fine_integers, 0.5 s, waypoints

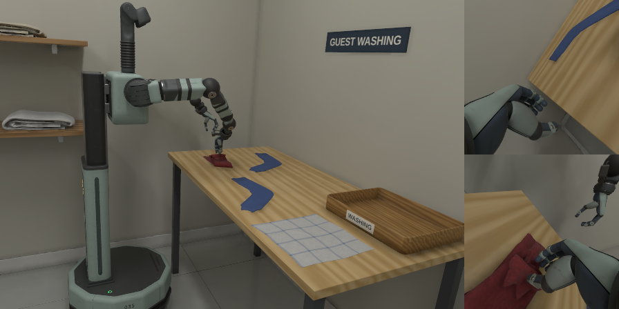R 532 -4 59, -1 0 -100, 6 100 0, 25, tips 12 21 105, 18 58 106, 3 58 105, -12 59 104. L 592 273 127, 1 -1 -100, -98 21 -1, 33, tips 13 -17 104, 18 -62 105, 3 -62 105, -10 -62 102. Base. Camera -226 -1725 548, 42 87 -26, 90 -42 6
53209,-390,5895,-866,-31338,-33,2476,1232,2075,10458,1776,5820,10592,303,5804,10523,-1159,5852,10379,59247,27322,12740,-19758,24411,-200,3264,1266,-1657,10447,1763,-6167,10525,334,-6197,10506,-1044,-6183,10235,0,0,0

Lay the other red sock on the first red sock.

53040,-8278,6061,-1608,-31296,-507,4031,1235,1262,10446,1765,6573,10515,352,6601,10521,-1032,6649,10247,59236,27218,12769,-19754,24404,-189,3277,1264,-1671,10414,1764,-6201,10445,264,-6192,10485,-1048,-6203,10239,-2,7,-1
